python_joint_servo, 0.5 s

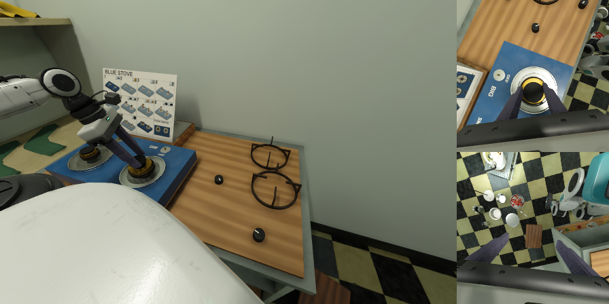R joints 114 103 -84 141 -69 113 -139, 220 -381 211, 0 0 -100, 0 100 0, 128. L joints 85 128 -80 116 109 -83 130, 223 532 159, 23 -18 -96, -60 -80 1, 53. Torso joints 361. Base. Head 40 41. Camera 134 54 518, 57 48 -66, 64 -76 0
right.servo_j([1.992, 1.800, -1.458, 2.453, -1.208, 1.970, -2.419])
right.gripper.move(0.128)
left.servo_j([1.479, 2.236, -1.398, 2.017, 1.897, -1.445, 2.275])
left.gripper.move(0.053)
torso.move(0.361)
base.move(0.000, 0.000, 0.000)
head.move(0.700, 0.720)

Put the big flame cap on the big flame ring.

left.servo_j([1.474, 2.236, -1.444, 2.025, 1.878, -1.399, 2.269])
left.gripper.move(0.043)
